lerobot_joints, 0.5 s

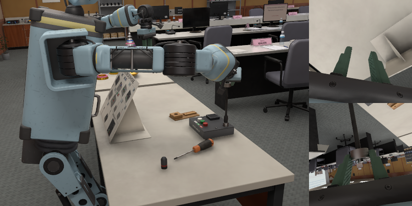R joints 105 33 -104 74 129 -28 136, 653 -87 246, 41 71 -57, -87 49 -1, 34. L joints 118 71 -89 106 -82 102 166, 422 402 331, 1 0 -100, -76 -65 -1, 34. Torso joints 491. Base. Camera 28 -1245 608, 23 92 -33, 96 -26 -4
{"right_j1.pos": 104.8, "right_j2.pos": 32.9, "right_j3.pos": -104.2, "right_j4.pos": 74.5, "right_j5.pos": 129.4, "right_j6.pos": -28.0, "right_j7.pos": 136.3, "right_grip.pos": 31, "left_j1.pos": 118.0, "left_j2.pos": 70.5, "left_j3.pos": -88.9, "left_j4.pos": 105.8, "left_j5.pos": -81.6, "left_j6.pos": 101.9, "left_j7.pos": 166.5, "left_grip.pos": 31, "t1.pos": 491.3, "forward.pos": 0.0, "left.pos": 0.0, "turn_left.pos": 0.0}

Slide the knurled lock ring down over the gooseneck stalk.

{"right_j1.pos": 94.2, "right_j2.pos": 30.7, "right_j3.pos": -101.8, "right_j4.pos": 69.0, "right_j5.pos": 132.0, "right_j6.pos": -24.5, "right_j7.pos": 125.8, "right_grip.pos": 22, "left_j1.pos": 118.0, "left_j2.pos": 70.5, "left_j3.pos": -88.9, "left_j4.pos": 105.8, "left_j5.pos": -81.6, "left_j6.pos": 101.8, "left_j7.pos": 166.5, "left_grip.pos": 31, "t1.pos": 491.6, "forward.pos": -0.2, "left.pos": 0.2, "turn_left.pos": 0.0}
